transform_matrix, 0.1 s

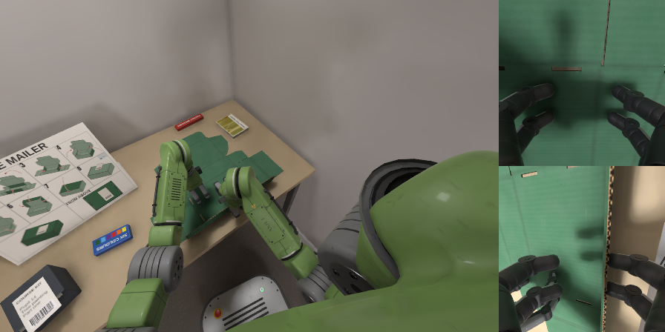R 427 -96 60, 36 9 -93, -91 -21 -37, 48, tips 18 -31 131, 18 33 131, -18 34 131, -18 -30 130. L 534 4 14, 2 -6 -100, 97 22 1, 65, tips 18 42 143, 18 -40 142, -18 -41 143, -18 40 142. Base. Camera 93 -30 718, 54 -24 -81, -41 -91 0
right matrix: 0.227 -0.905 0.360 0.427 -0.974 -0.209 0.088 -0.096 -0.005 -0.370 -0.929 0.060; gripper: 0.048; thumb: 0.018 -0.031 0.131; index: 0.018 0.033 0.131; middle: -0.018 0.034 0.131; ring: -0.018 -0.030 0.130
left matrix: -0.224 0.974 0.020 0.534 0.973 0.224 -0.060 0.004 -0.063 0.006 -0.998 0.014; gripper: 0.065; thumb: 0.018 0.042 0.143; index: 0.018 -0.040 0.142; middle: -0.018 -0.041 0.143; ring: -0.018 0.040 0.142
base: 0.000 0.000 0.000

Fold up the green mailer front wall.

right matrix: 0.227 -0.913 0.338 0.472 -0.974 -0.212 0.080 -0.111 -0.001 -0.348 -0.938 0.053; gripper: 0.045; index: 0.018 0.030 0.130; middle: -0.018 0.029 0.130
left matrix: -0.222 0.975 0.021 0.528 0.972 0.223 -0.071 0.006 -0.074 0.005 -0.997 -0.007; gripper: 0.084; thumb: 0.018 0.041 0.143; index: 0.018 -0.059 0.145; ring: -0.018 0.041 0.142
